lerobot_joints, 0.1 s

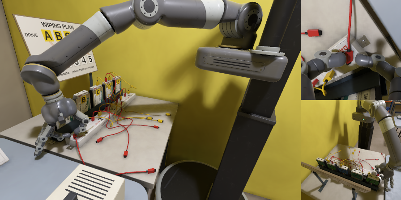R joints -50 85 8 43 -36 77 -30, 483 515 56, -6 -22 -97, 39 89 -22, 14, tips 0 -20 157, 30 122 159, 0 17 159, -30 123 159. Torso joints 863. Base. Camera -53 755 454, 52 -76 -39, -80 -59 8
{"j1.pos": -49.7, "j2.pos": 85.1, "j3.pos": 7.8, "j4.pos": 42.8, "j5.pos": -36.1, "j6.pos": 76.8, "j7.pos": -29.6, "grip.pos": 9, "thumb_x.pos": 0.0, "thumb_y.pos": -19.9, "thumb_z.pos": 157.1, "index_x.pos": 30.3, "index_y.pos": 121.9, "index_z.pos": 159.2, "middle_x.pos": 0.0, "middle_y.pos": 17.0, "middle_z.pos": 158.5, "ring_x.pos": -30.3, "ring_y.pos": 122.6, "ring_z.pos": 158.9, "t1.pos": 863.5, "forward.pos": 0.0, "left.pos": 0.0, "turn_left.pos": 0.0}

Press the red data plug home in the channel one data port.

{"j1.pos": -49.9, "j2.pos": 85.7, "j3.pos": 7.9, "j4.pos": 41.5, "j5.pos": -36.0, "j6.pos": 76.8, "j7.pos": -29.6, "grip.pos": 5, "thumb_x.pos": 0.0, "thumb_y.pos": -17.9, "thumb_z.pos": 156.1, "index_x.pos": 30.3, "index_y.pos": 115.9, "index_z.pos": 164.1, "middle_x.pos": 0.0, "middle_y.pos": 12.0, "middle_z.pos": 157.6, "ring_x.pos": -30.3, "ring_y.pos": 119.6, "ring_z.pos": 160.9, "t1.pos": 863.5, "forward.pos": 0.0, "left.pos": 0.0, "turn_left.pos": 0.0}
